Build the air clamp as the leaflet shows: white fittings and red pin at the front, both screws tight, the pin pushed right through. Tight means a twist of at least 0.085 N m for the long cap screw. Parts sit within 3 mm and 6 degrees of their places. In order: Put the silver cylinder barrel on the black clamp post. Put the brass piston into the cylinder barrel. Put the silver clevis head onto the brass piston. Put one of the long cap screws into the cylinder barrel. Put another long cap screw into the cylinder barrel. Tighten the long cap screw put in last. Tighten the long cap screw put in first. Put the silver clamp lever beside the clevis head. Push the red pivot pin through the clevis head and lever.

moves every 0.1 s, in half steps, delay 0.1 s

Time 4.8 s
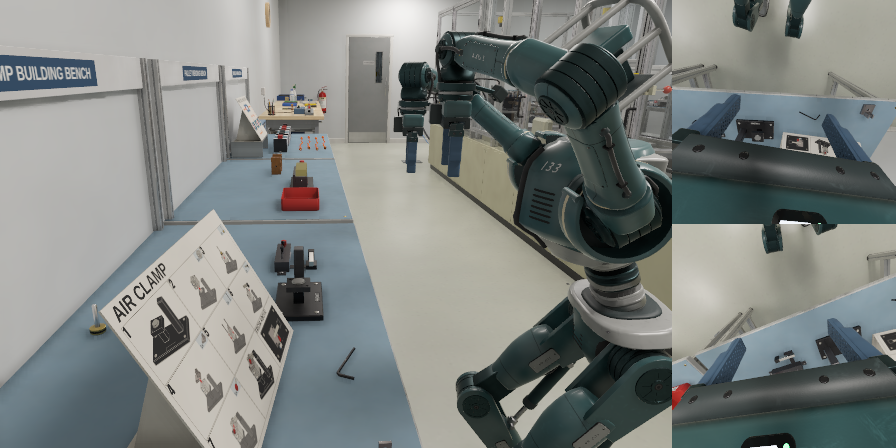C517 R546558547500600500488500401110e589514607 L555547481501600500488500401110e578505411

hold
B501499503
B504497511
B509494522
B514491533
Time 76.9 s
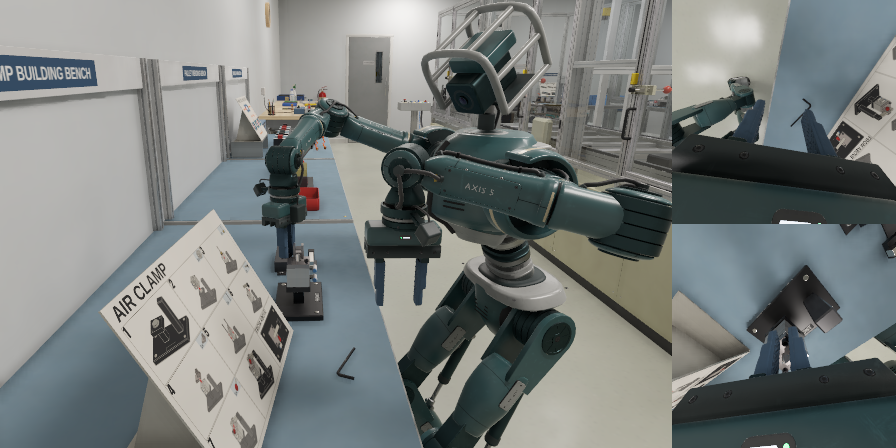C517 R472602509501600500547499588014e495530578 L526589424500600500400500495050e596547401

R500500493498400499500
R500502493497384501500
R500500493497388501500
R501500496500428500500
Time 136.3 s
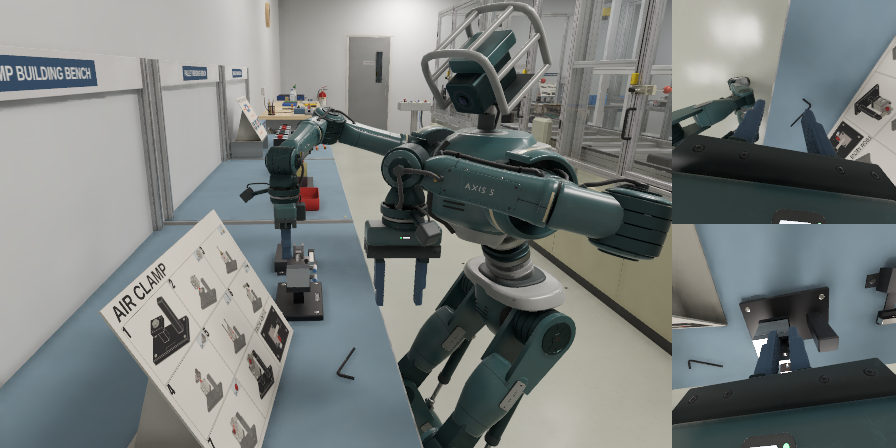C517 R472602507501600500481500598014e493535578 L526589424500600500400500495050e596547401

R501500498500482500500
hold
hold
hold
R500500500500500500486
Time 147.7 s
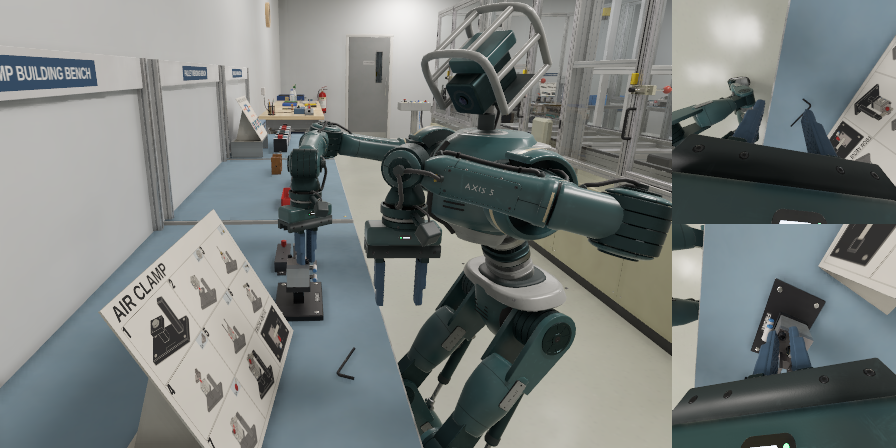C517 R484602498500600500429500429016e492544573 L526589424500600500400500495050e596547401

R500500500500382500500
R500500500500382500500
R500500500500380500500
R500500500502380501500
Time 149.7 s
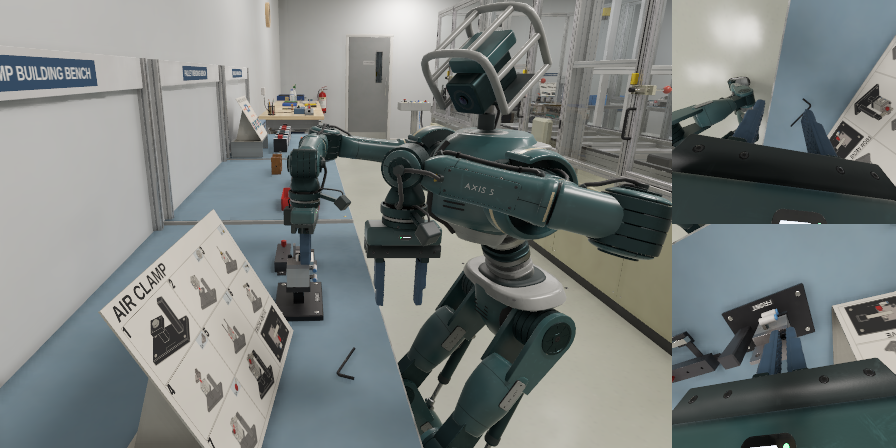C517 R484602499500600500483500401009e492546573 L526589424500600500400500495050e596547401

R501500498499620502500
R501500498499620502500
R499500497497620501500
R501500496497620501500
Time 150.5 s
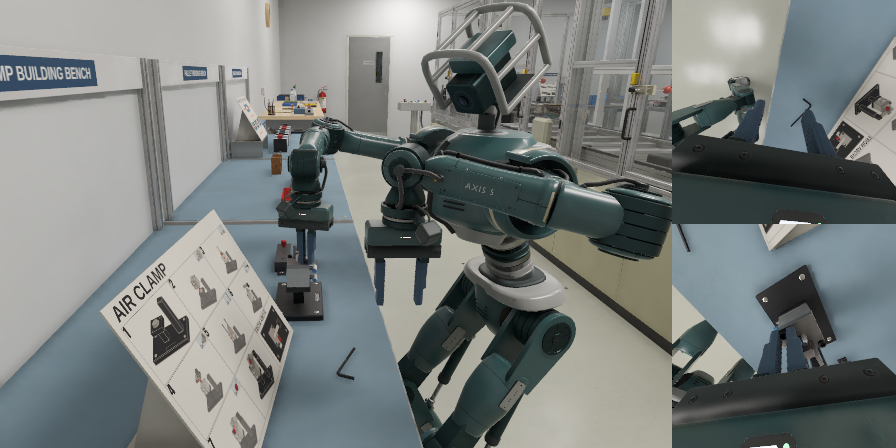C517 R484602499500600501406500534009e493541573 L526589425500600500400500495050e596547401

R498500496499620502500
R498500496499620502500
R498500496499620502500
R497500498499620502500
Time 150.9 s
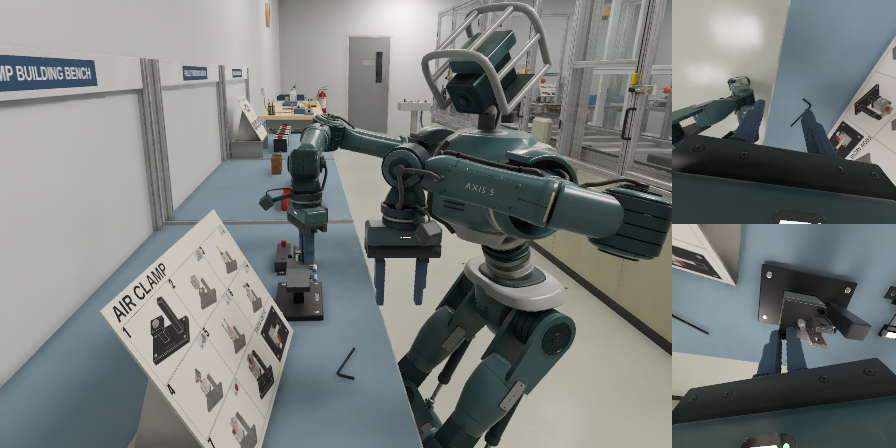C517 R484602499501600501466499594009e493539572 L526589424500600500400500495050e596547401

R497500498499620502500
R497500498499620502500e508476496
R497500498499622502500
R496500499500620500500
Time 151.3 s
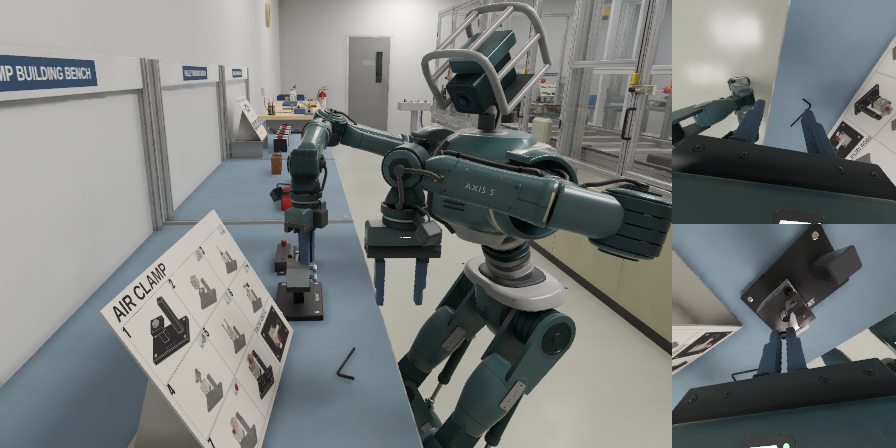C517 R484602498501600500550500586009e494535572 L526589424500600500400500495050e596547401

R497500501500620500500
R497498501500612500500
R497498501502572501500
R499498502502528501500
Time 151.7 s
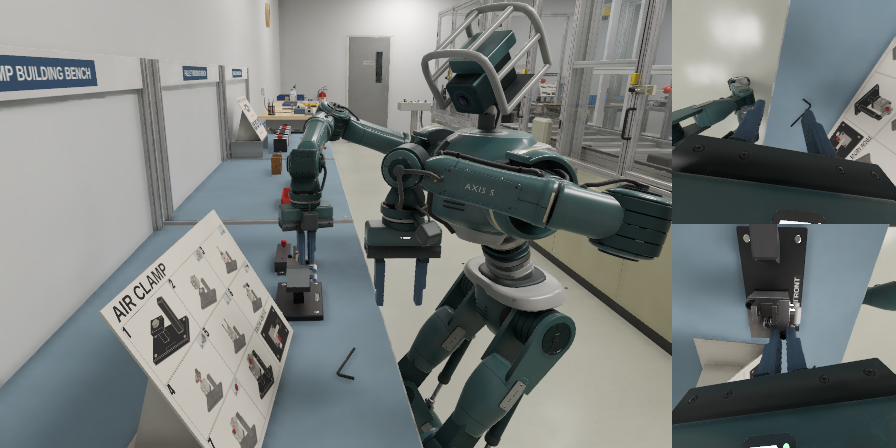C517 R484602498501600499597499522009e496531571 L526589424500600500400500495050e596547401

hold
hold
R499498502500500500510
R499498502500500500507
hold
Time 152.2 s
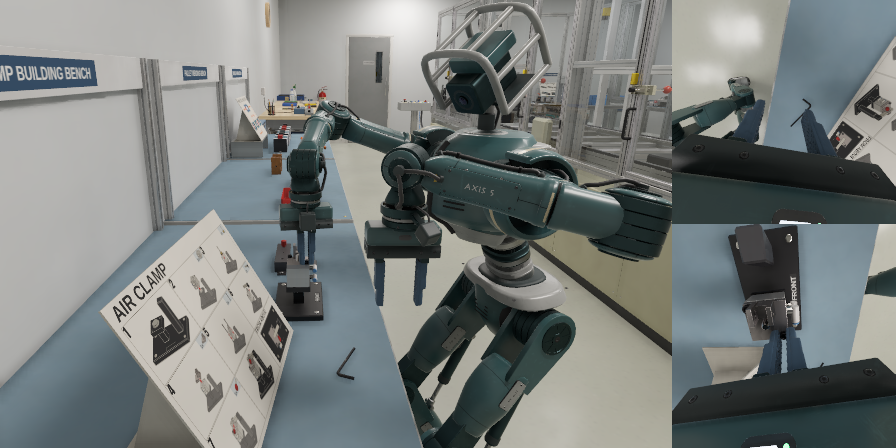C517 R484602498500600500599500517011e496530571 L526589424500600500400500495050e596547401

hold
R501502498500490500500
R501502498500450500500
R500500500500408500500
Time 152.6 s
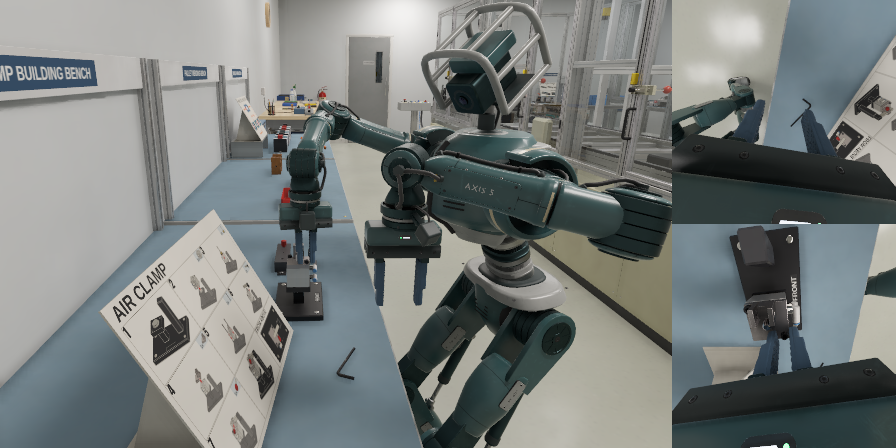C517 R484602498500600500598500519016e496530571 L526589424500600500400500495050e596547401

R499500502500386500500
R500500500500380500500
R500500500500380500500
R500500500500378500500
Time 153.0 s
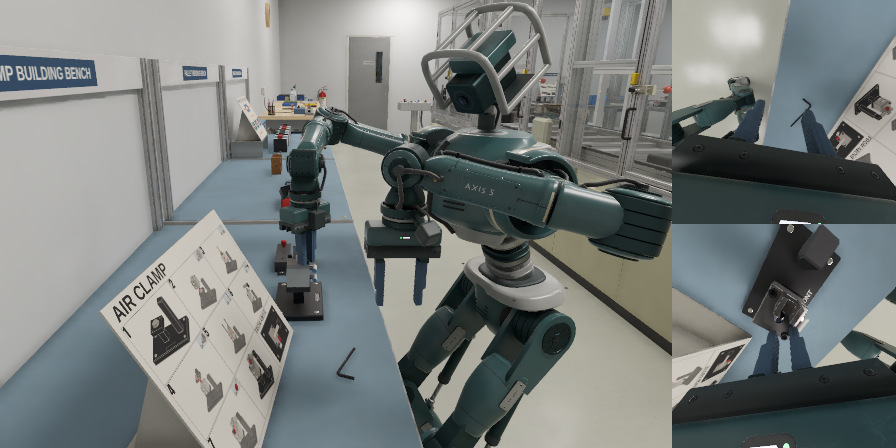C517 R484602498501600500558499581016e495534572 L526589424500600500400500495050e596547401

R499500502500380500500
R498500499499380502500
R500500500499380502500
R500500500500380500500e497510501
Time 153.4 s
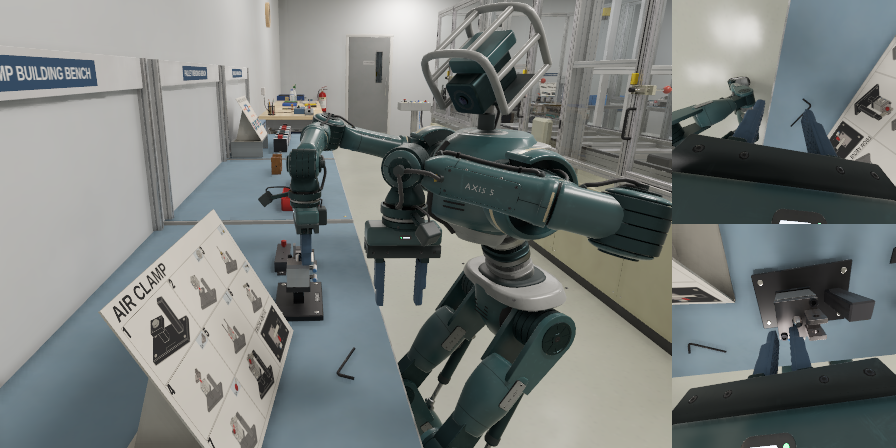C517 R484602498500600500475500597016e493538572 L526589424500600500400500495050e596547401

R500500500500380500500
R500500500500380500500
R500500500500380500500
R500500500500380500500
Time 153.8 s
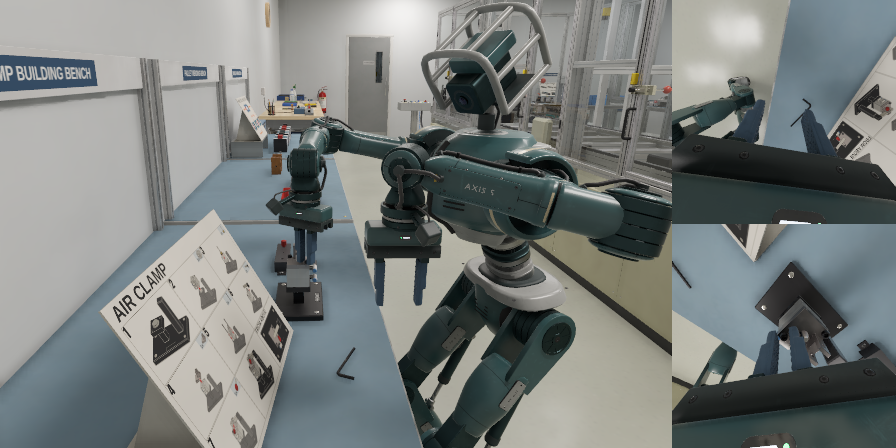C517 R484602498500600500409500542016e493541573 L526589424500600500400500495050e596547401

R500500500500380500500
R500500500500380500500
R500500500500380500500
R500500500500380500500e499506502
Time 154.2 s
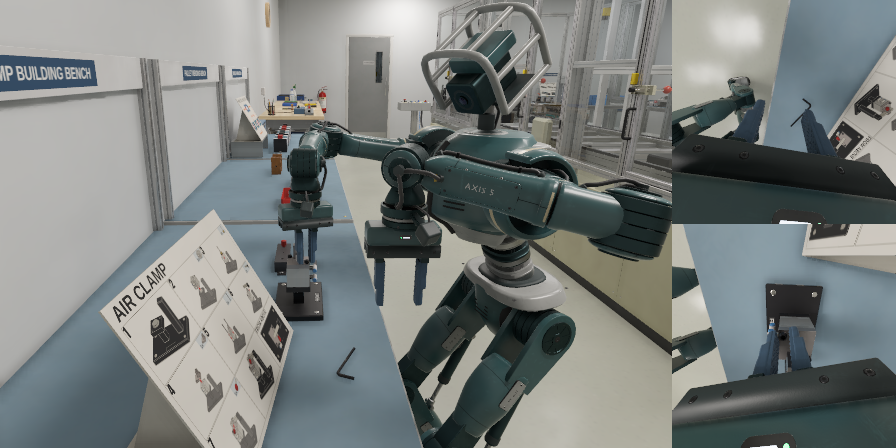C517 R484602498500600500409500458016e492544573 L526589424500600500400500495050e596547401

R500500500500380500500
R500500500500380500500
R500502500500380500500
R500500500500380500500
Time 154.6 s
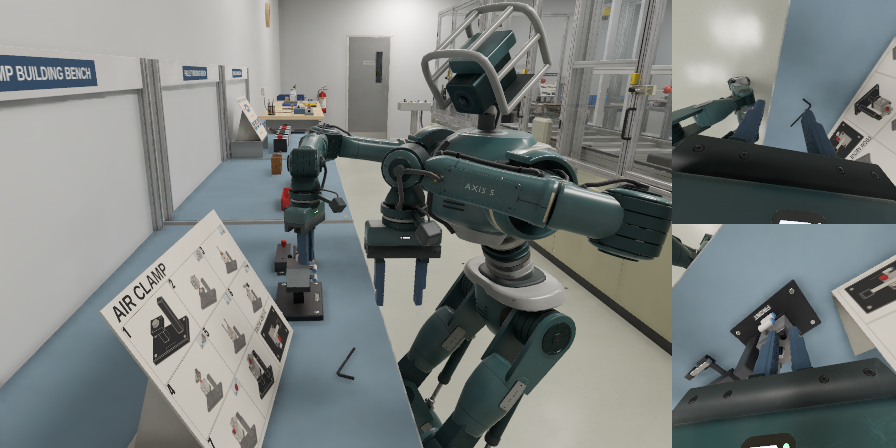C517 R484602498500600500475500403016e492546573 L526589424500600500400500495050e596547401

R500500500500380500500
R500500500500388500500
R500500500500428500500
hold
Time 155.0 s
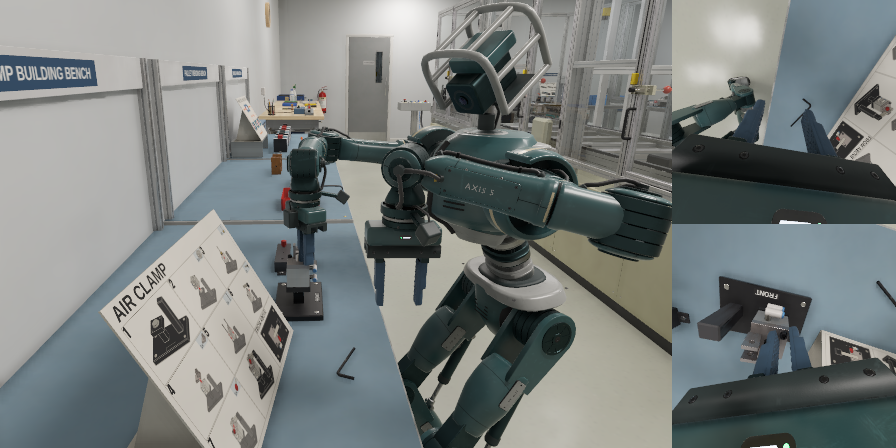C517 R484602498500600500557500418016e491548573 L526589424500600500400500495050e596547401

hold
R500500500500500500500
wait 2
R500500500500500500485
hold
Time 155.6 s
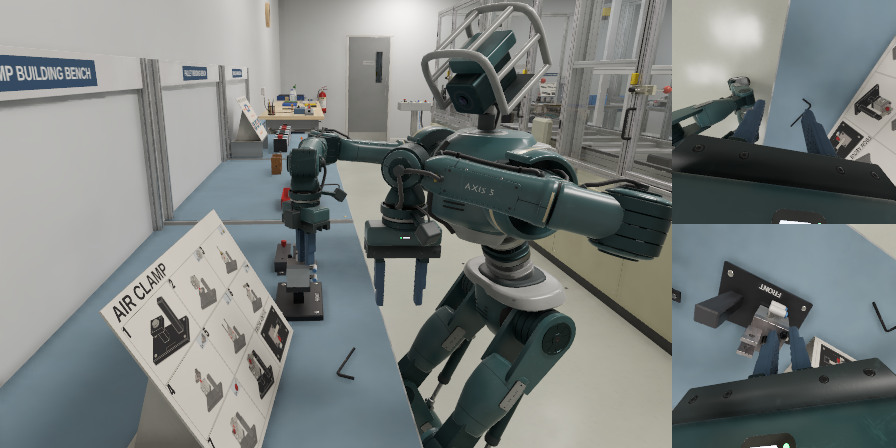C517 R484602498500600500566499425016e491548573 L526589424500600500400500495050e596547401

hold
hold
R500500500500508500500
R500500500500550500500e501490498
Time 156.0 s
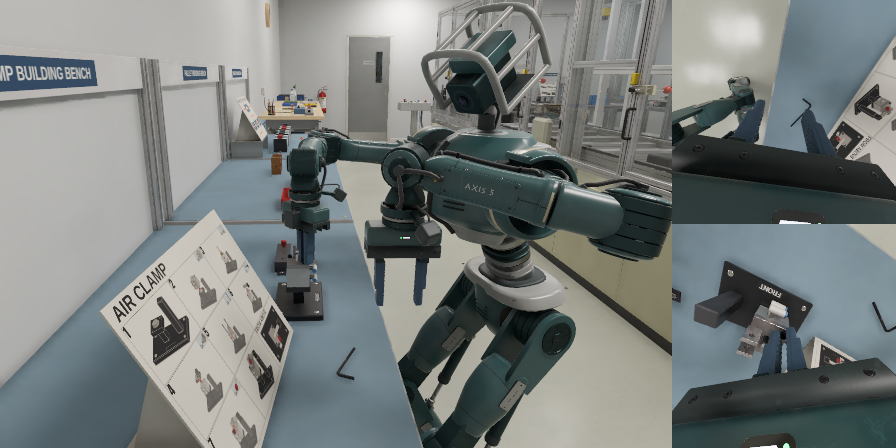C517 R484602498500600500566499425009e491548573 L526589424500600500400500495050e596547401

R500500500500594500500
R500500500500614500500
R500502500502618501500
R500502500502620501500
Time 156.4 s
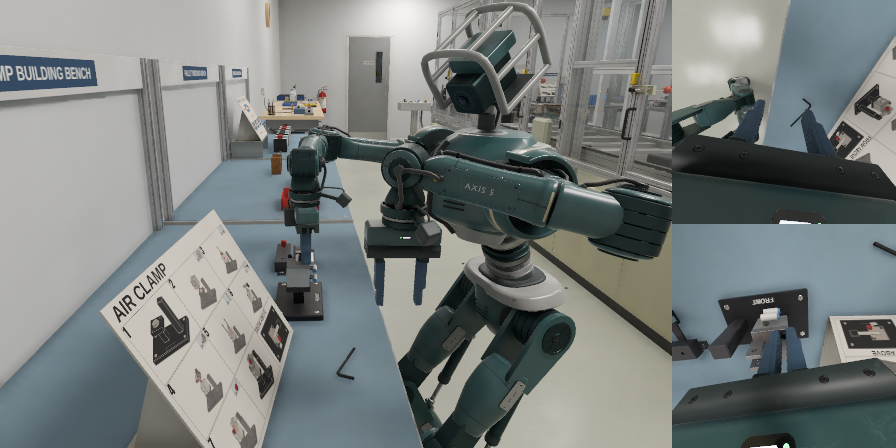C517 R484602498500600500505500400008e491547573 L526589424500600500400500495050e596547401

R501502498500620500500
R501502498500620500500
R501502498500620500500
R501502498499620502500e503486499
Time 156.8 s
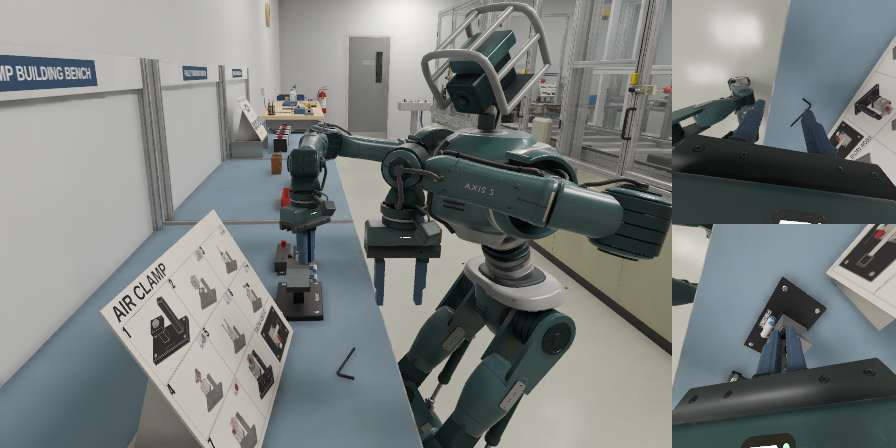C517 R484602499500600501427501432008e492545573 L526589424500600500400500495050e596547401

R499502497499620502500
R499502497498618499500
R499502497498620499500
R499502497500620500500
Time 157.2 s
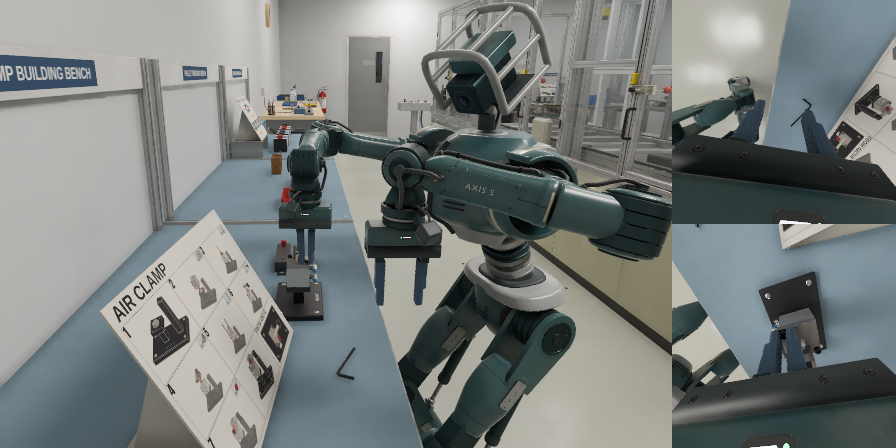C517 R484602499501600501401501512008e492542573 L526589424500600500400500495050e596547401

R499502497499620502500
R499502497499620502500e504482498
R498502496500620500500
R498502496500620500500
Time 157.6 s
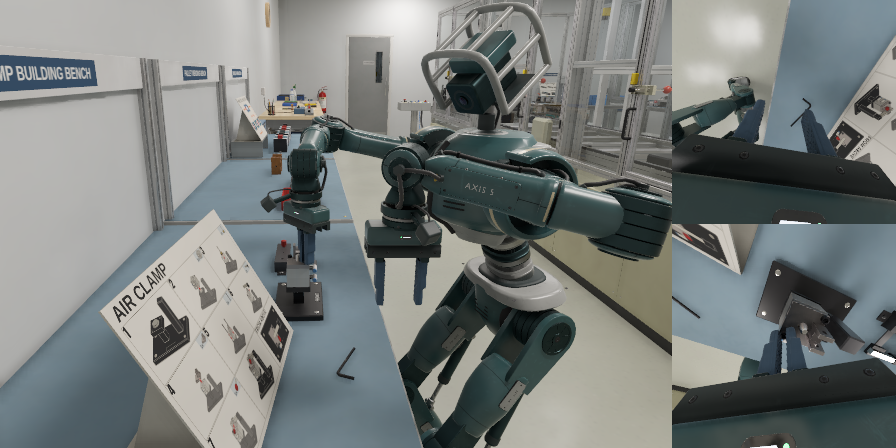C517 R484602499501600500446500584008e493540573 L526589424500600500400500495050e596547401

R498502496499620502500
R497502498499620502500
R498502499500620500500
R498502499500620500500
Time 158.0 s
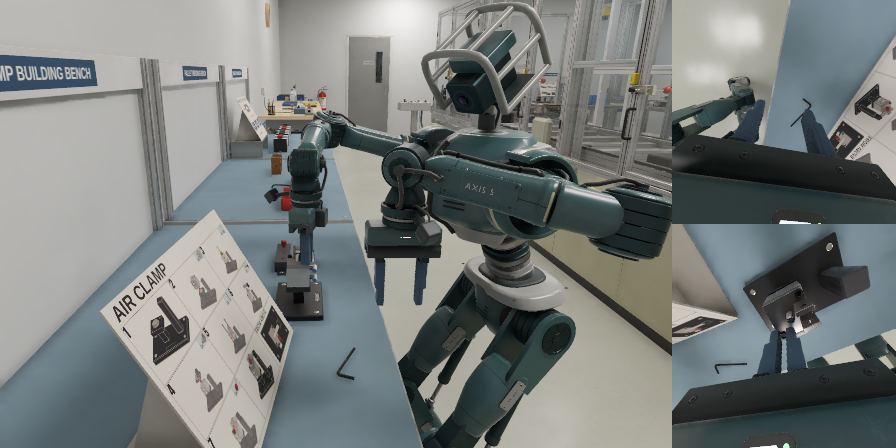C517 R484602498501600500530500595008e494537572 L526589424500600500400500495050e596547401

R498502499500622500500e509476494
R498502499500620500500
R498502499500612500500
R500502500500572500500
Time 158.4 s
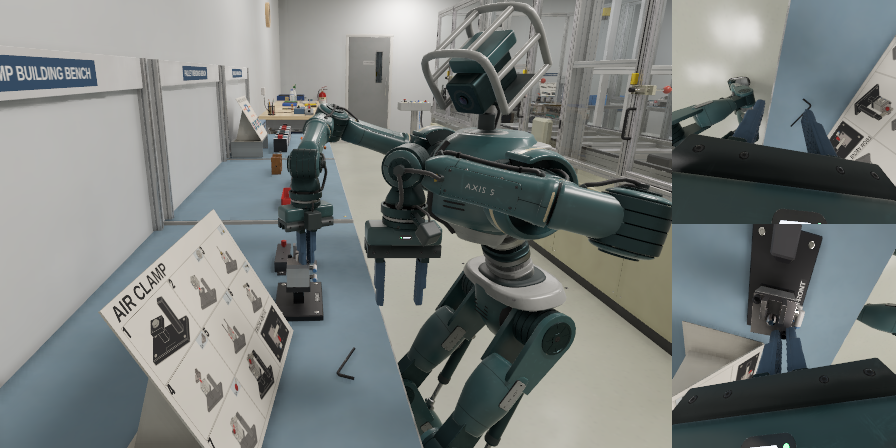C517 R484602498500600500592500538008e495532571 L526589424500600500400500495050e596547401

R500502500500528500500
hold
hold
R500502500500498500510
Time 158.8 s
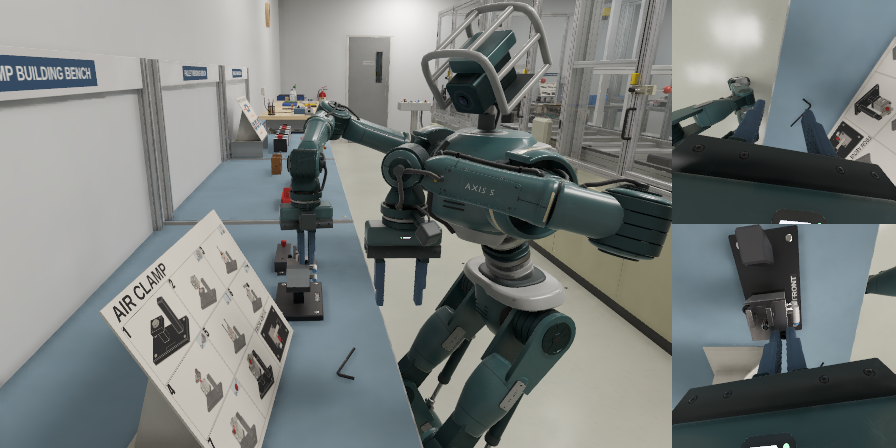C517 R484602498500600499599500517008e496530571 L526589424500600500400500495050e596547401

R500502500500498500507
hold
hold
R500500500500492500500
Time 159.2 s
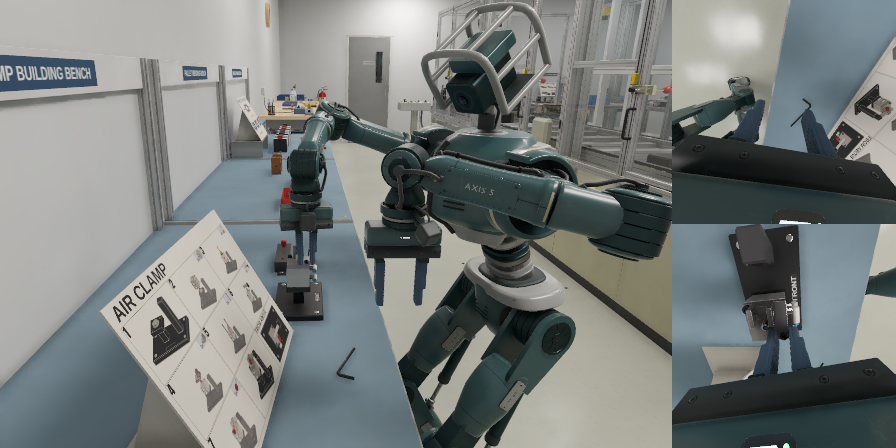C517 R484602498500600500598500518015e496531571 L526589424500600500400500495050e596547401

R500500500500452500500
R500500500500408500500
R500498500499384502500
R500498500500380500500
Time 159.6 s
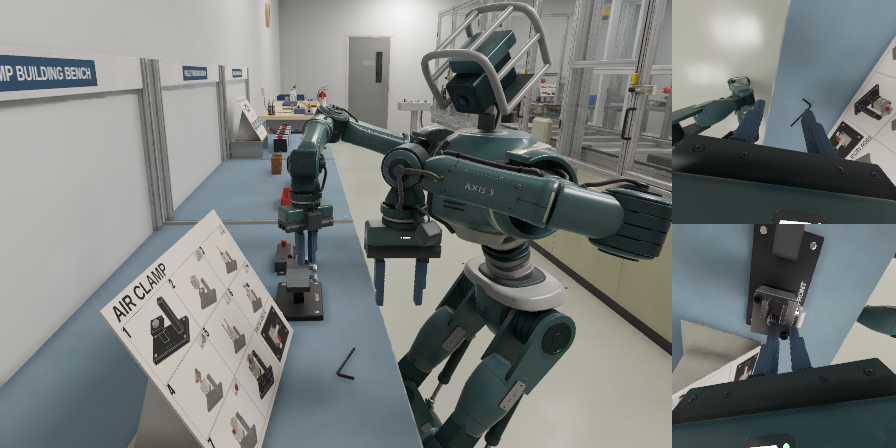C517 R484602498501600500581500558015e495533571 L526589424500600500400500495050e596547401

R500500500500380500500
R497502501500382500500
R499500502499380502500
R500500500499380502500
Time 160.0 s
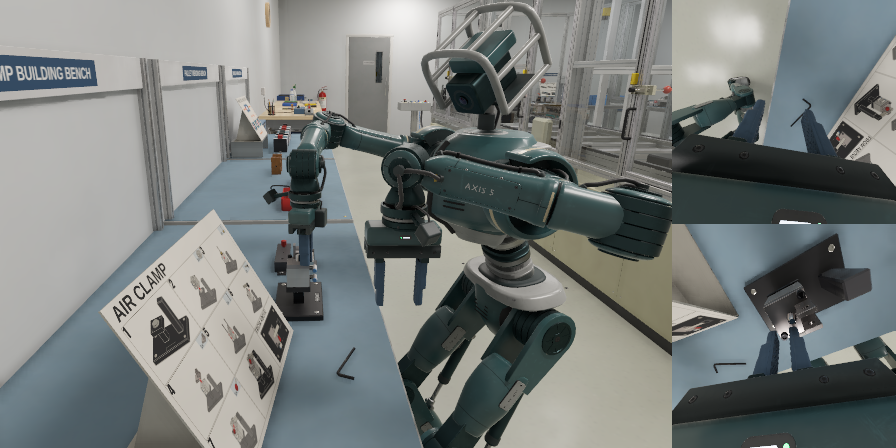C517 R484602498501600500507500600015e494537572 L526589424500600500400500495050e596547401

R500500500502380501500
R500500500502378501500
R501500498500380500500
R500500500500380500500e499506502
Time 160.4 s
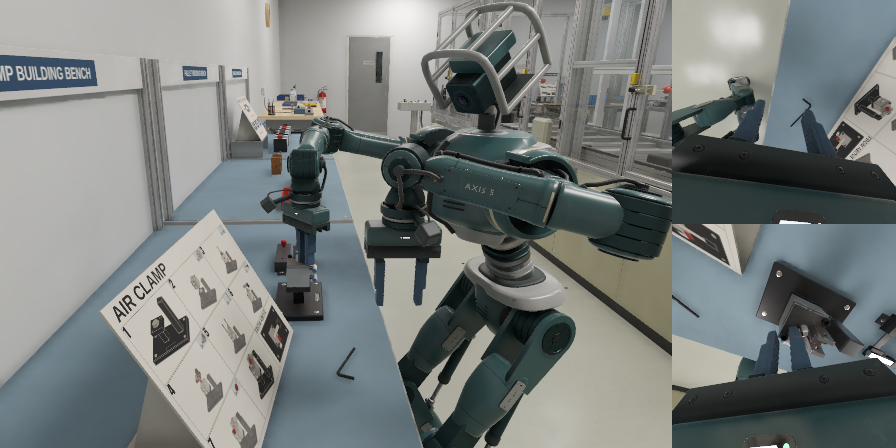C517 R484602498500600500428500569015e493540572 L526589424500600500400500495050e596547401

R500500500500380500500
R500498500500380500500
R500500500500378500500
R500500500500378500500
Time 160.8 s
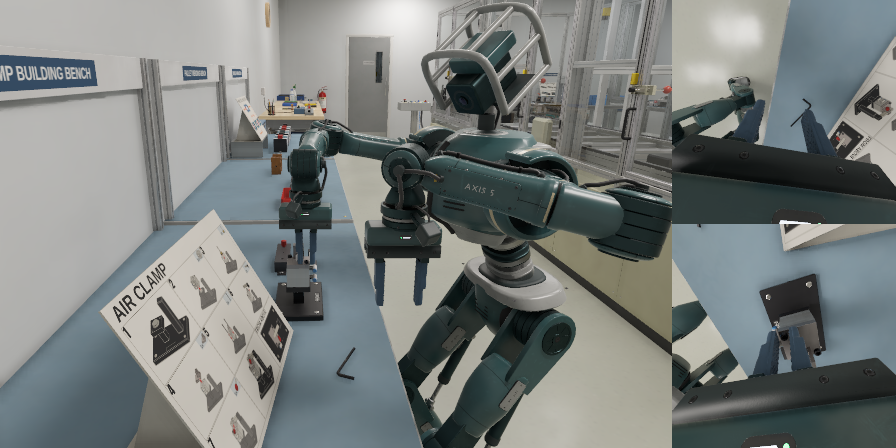C517 R484602498500600500401500489015e492542573 L526589424500600500400500495050e596547401

R500500500500380500500
R500500500500380500500
R500500500500378500500
R500500500502380501500
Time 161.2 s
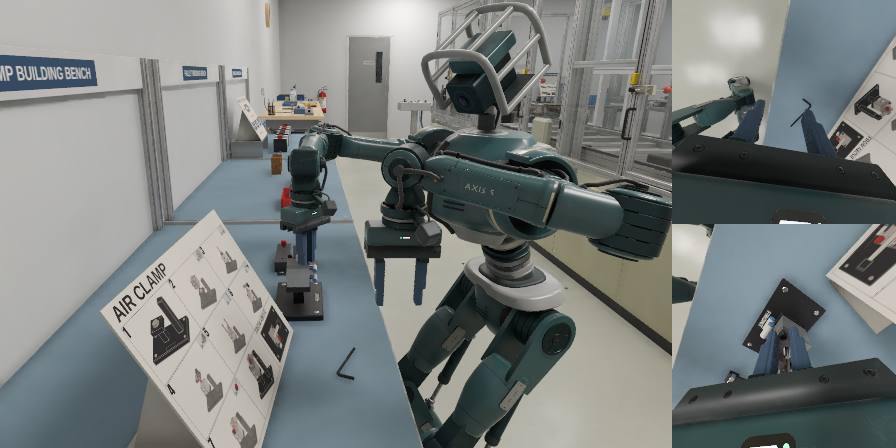C517 R484602498500600500446500416015e492545573 L526589424500600500400500495050e596547401

R500500500502380501500
R500500500500380500500
R500500500500380500500e499504502
R500500500500390500500
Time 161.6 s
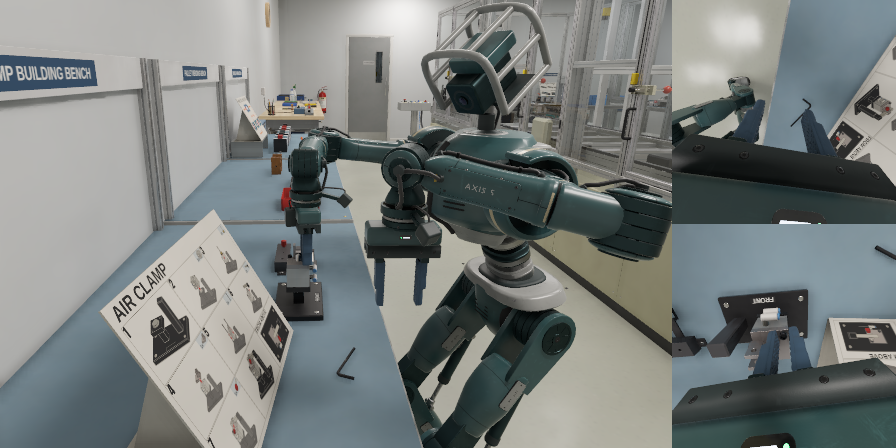C517 R484602498499600500530500405015e491547573 L526589424500600500400500495050e596547401

R500500500500428500500
hold
hold
hold
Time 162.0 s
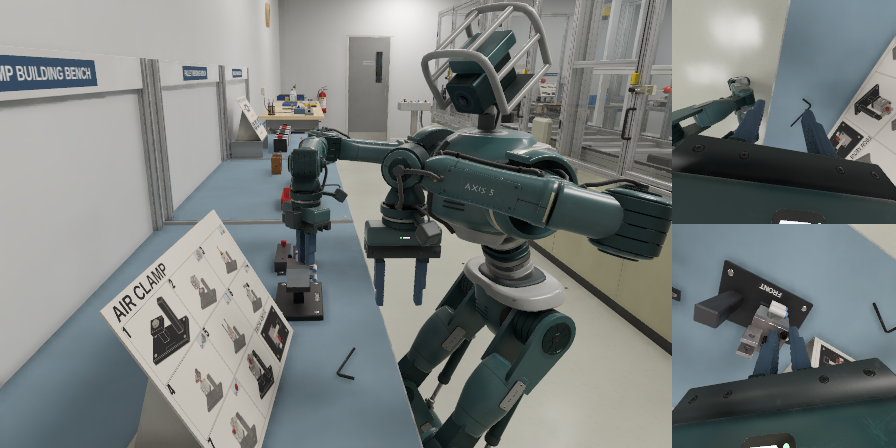C517 R484602498500600500567500425015e491548573 L526589424500600500400500495050e596547401

R500500500500500500485
hold
hold
hold
R500500500500526500500
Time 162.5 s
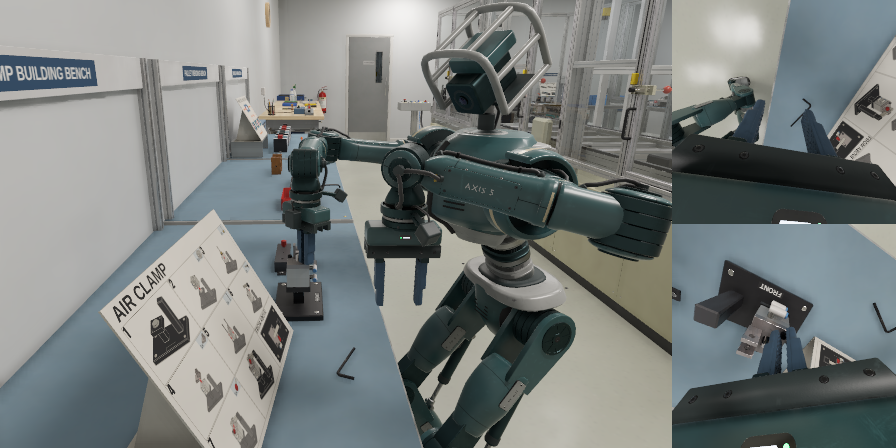C517 R484602498500600500567500426009e491548573 L526589424500600500400500495050e596547401

R500500500500574500500
R500500500500608500500
R500500500500618500500
R500500500500620500500e502486497
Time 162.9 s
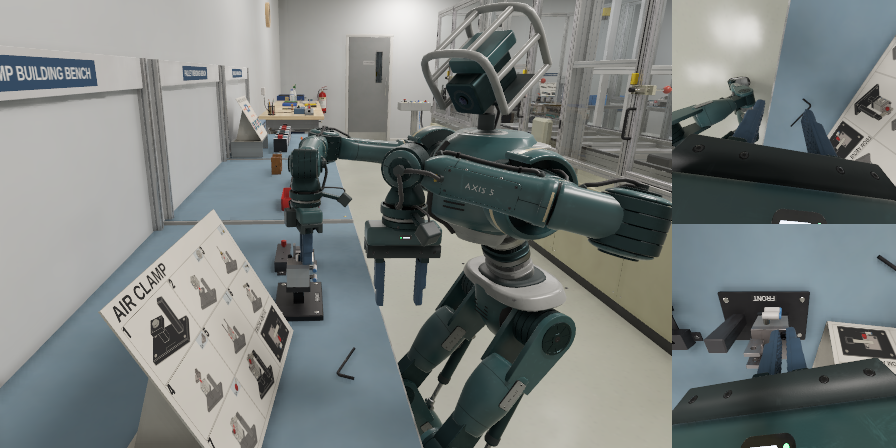C517 R484602498499600500517500401009e491547573 L526589424500600500400500495050e596547401

R501500498500620500500
R501500498500620500500
R501500498498618499500
R499500497498620499500
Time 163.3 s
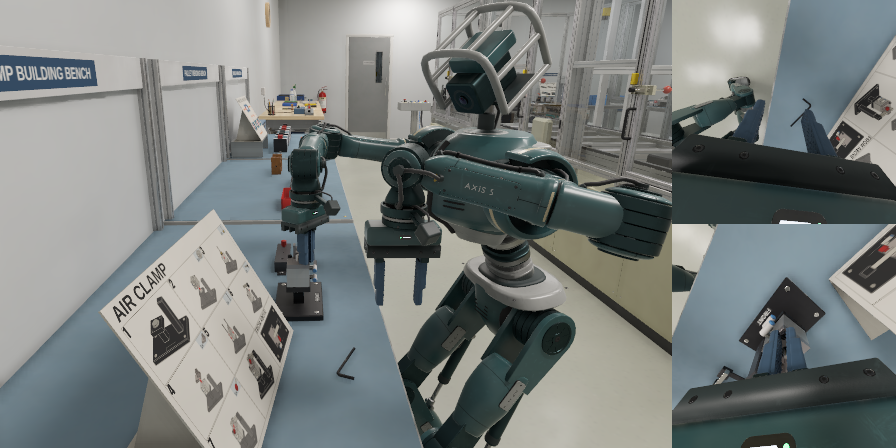C517 R484602499500600501435500424009e492545573 L526589424500600500400500495050e596547401

R499500497498620499500
R499500497500620500500
R499500497500620500500
R499500497499620502500e504482501
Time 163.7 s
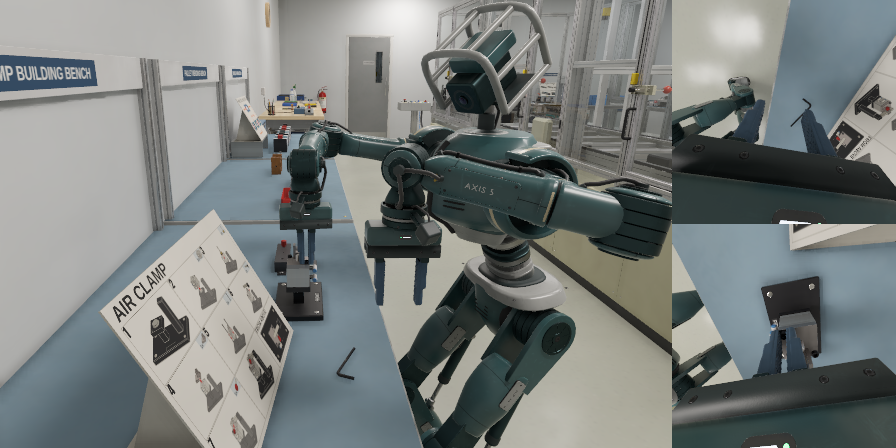C517 R484602499501600501400501501009e492543573 L526589424500600500400500495050e596547401

R499500497499620502500
R499500497499620502500
R499500497499620502500
R499500497499620502500
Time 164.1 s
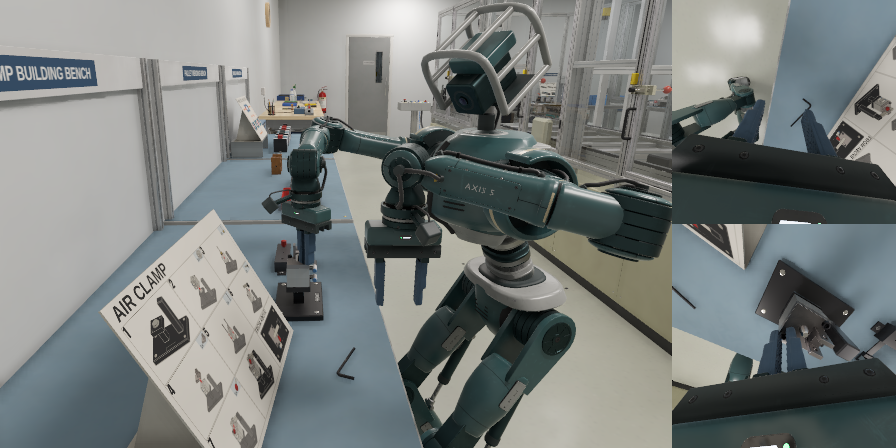C517 R484602499500600500437500577009e493540573 L526589424500600500400500495050e596547401

R499500497500620500500
R498500499500620500500
R498500499499620502500
R498500499499620502500e508476496
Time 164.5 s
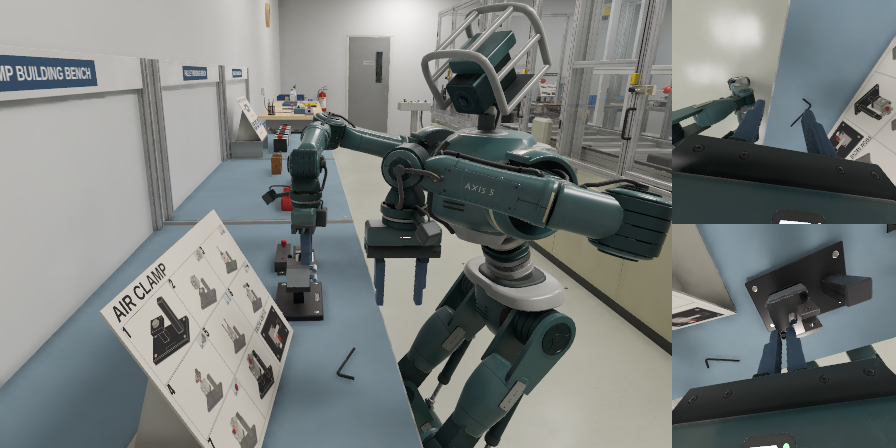C517 R484602498500600500519500598009e494538572 L526589424500600500400500495050e596547401

R498500499500620500500
R498500499500620500500
R498500499500620500500
R498500499500594500500
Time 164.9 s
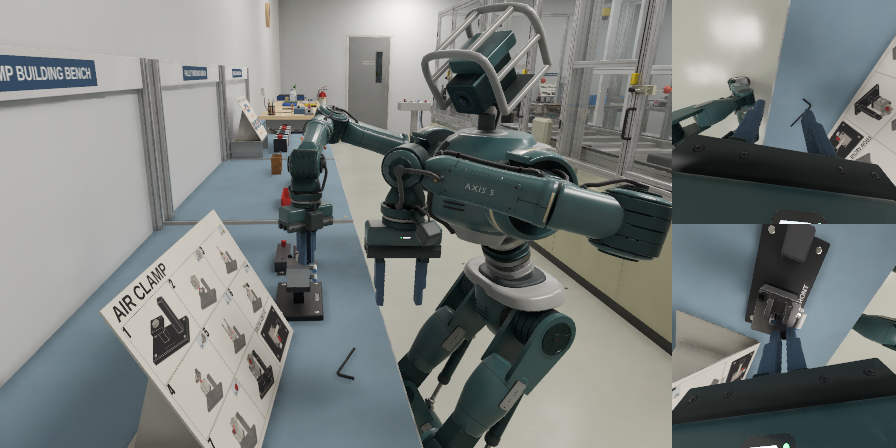C517 R484602498500600500588500548008e495533571 L526589424500600500400500495050e596547401

R498500499500548500500
hold
hold
R500500500500500500510
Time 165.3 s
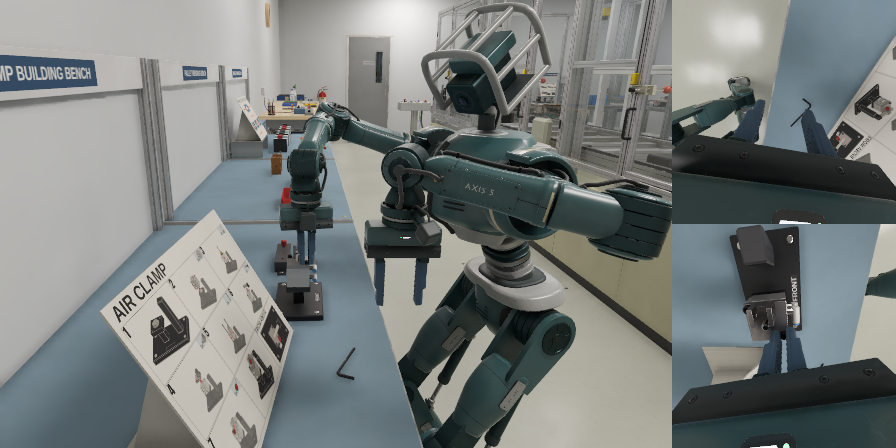C517 R484602498500600500598500518008e496531571 L526589424500600500400500495050e596547401

R500500500500500500507
hold
hold
R500500500500490500500
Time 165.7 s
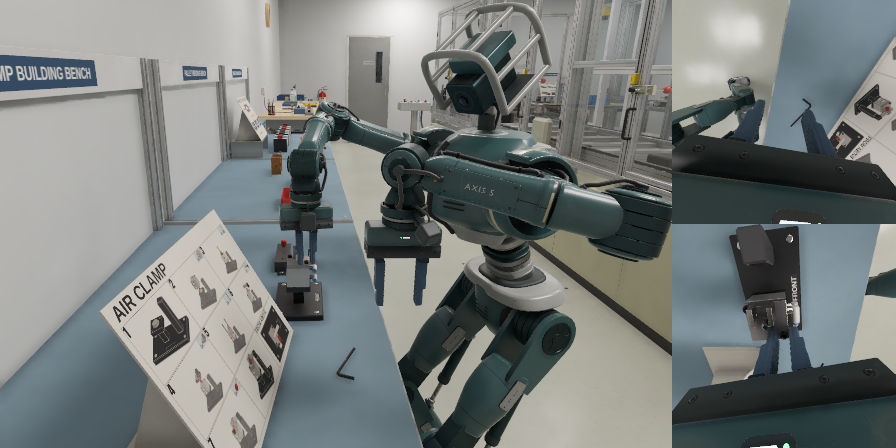C517 R484602498500600500598500518015e496531571 L526589424500600500400500495050e596547401

R500502500500450500500
R500500500500408500500
R500500500500384500500
R500500500500380500500
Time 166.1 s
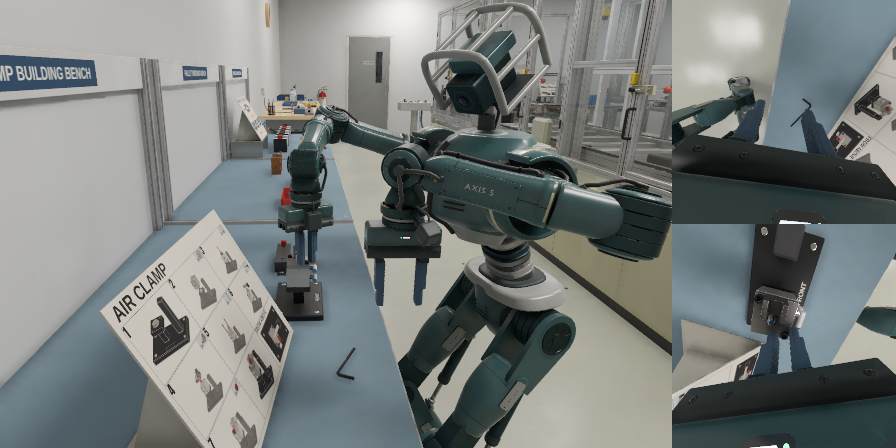C517 R484602498500600500581500559015e495533571 L526589424500600500400500495050e596547401

R500500500500380500500
R500500500500380500500
R499500502500380500500
R500500500500380500500
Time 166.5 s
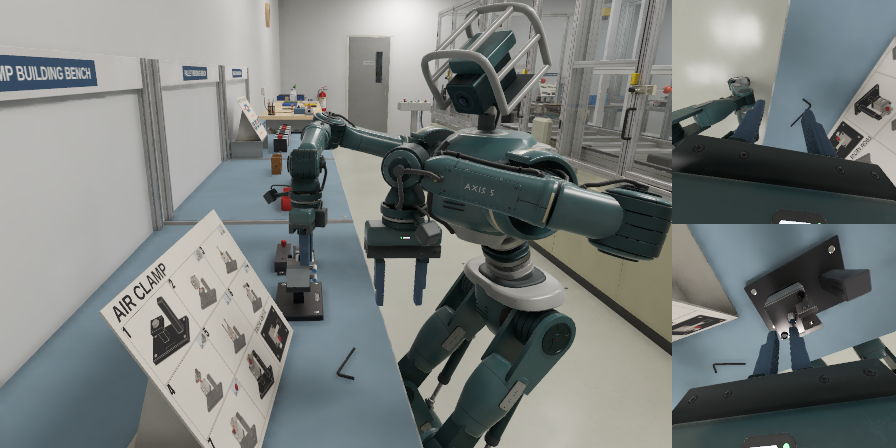C517 R484602498500600500506500600015e494537572 L526589424500600500400500495050e596547401

R500500500500380500500e497508501
R500502500500380500500
R500500500500380500500
R500500500500380500500
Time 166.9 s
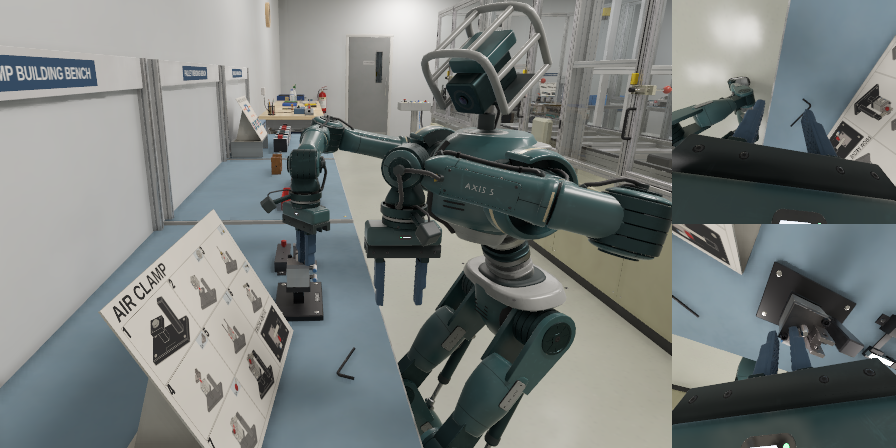C517 R484602498500600500427500569015e493540573 L526589424500600500400500495050e596547401

R500500500500380500500
R500500500500380500500
R500500500500380500500
R500500500500380500500
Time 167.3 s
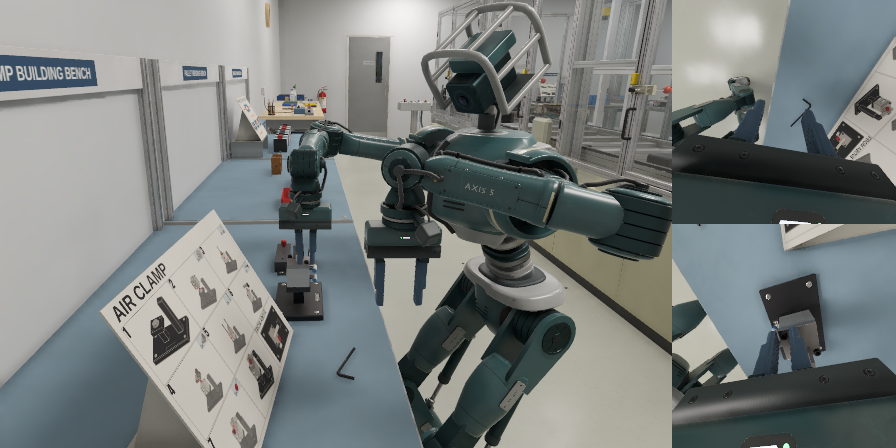C517 R484602498500600500401500488015e492543573 L526589424500600500400500495050e596547401

R500500500500380500500
R500500500500380500500
R500500500500380500500
R500500500500380500500
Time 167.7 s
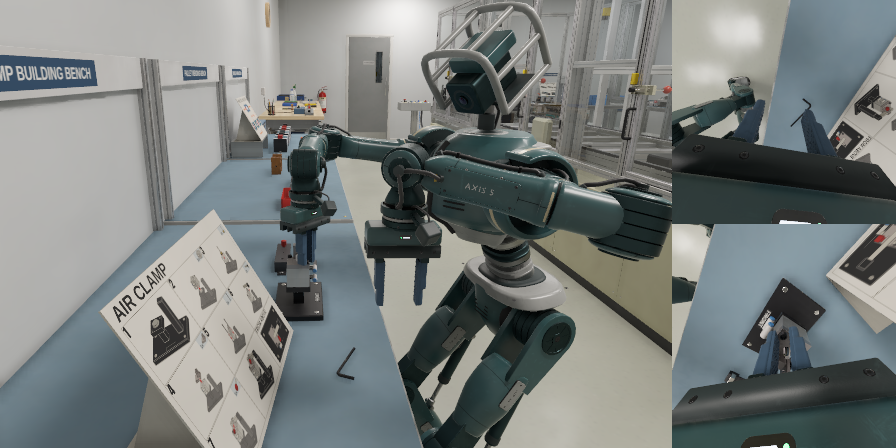C517 R484602498500600500445500416015e492546573 L526589424500600500400500495050e596547401

R500500500500380500500e500500500
R500500500502380501500
R500500500502380501500
R500500500500388500500
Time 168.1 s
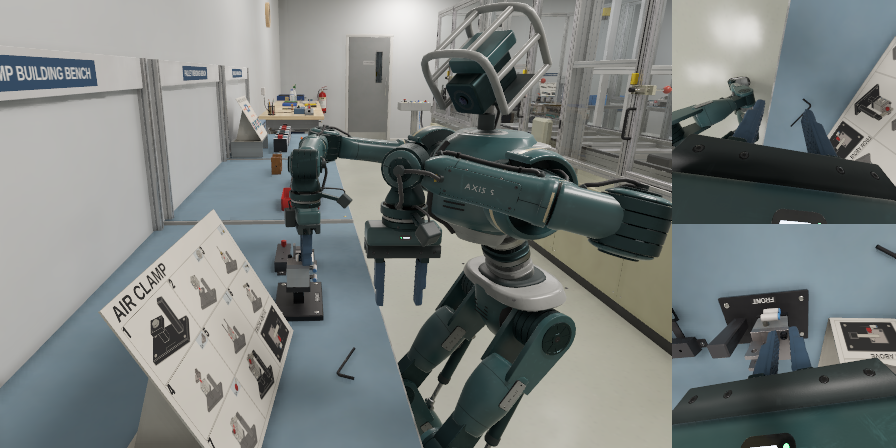C517 R484602498500600500530500404015e491546573 L526589424500600500400500495050e596547401

R500500500500428500500
R500500500
R500500500500496500500
hold
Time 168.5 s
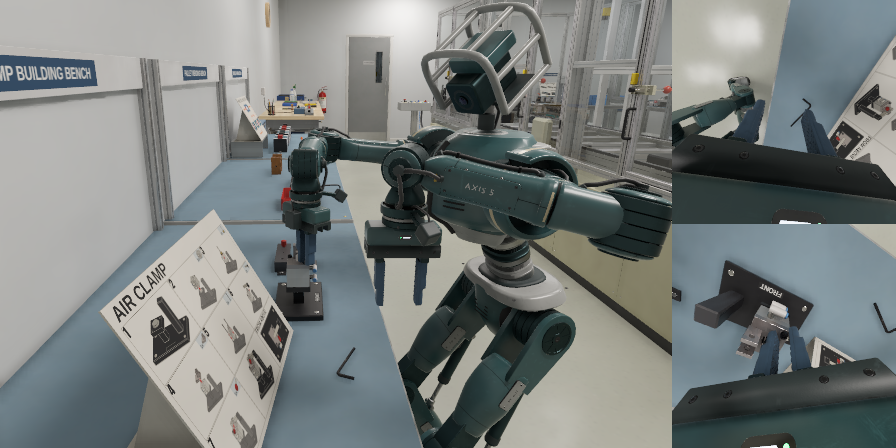C517 R484602498499600500567500426015e491548573 L526589424500600500400500495050e596547401

R500500500500500500485
hold
hold
hold
R500500500500508500500
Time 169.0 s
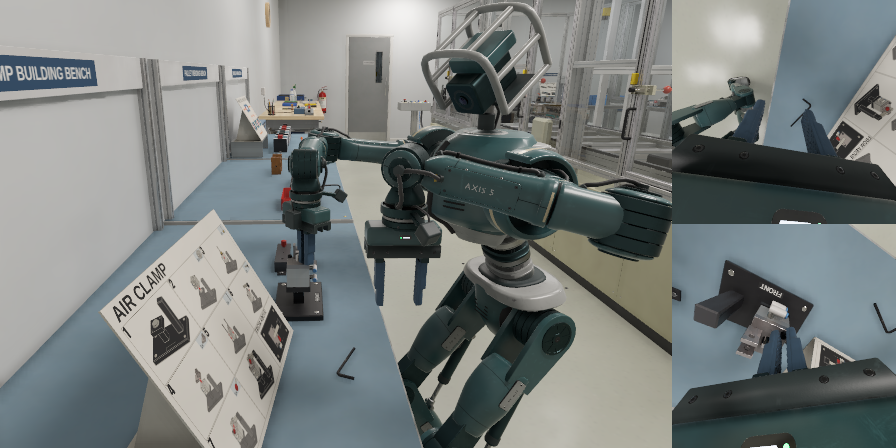C517 R484602498499600500567500426009e491548573 L526589424500600500400500495050e596547401

R500500500500550500500
R500500500500594500500
R500500500498614499500
R500500500498620499500
